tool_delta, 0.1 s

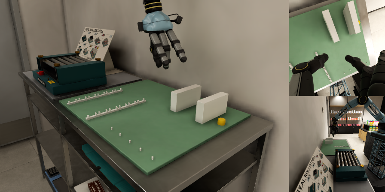R 64 175 811, 17 98 -11, 25 -15 -96, 52, tips 0 -39 176, 30 125 157, 0 37 178, -30 125 157. Base. Camera 384, 0 36 93, 100 0 0

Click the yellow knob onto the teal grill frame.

R546544522497501538501t500499500i500499500m500500500r500500500 B500500500
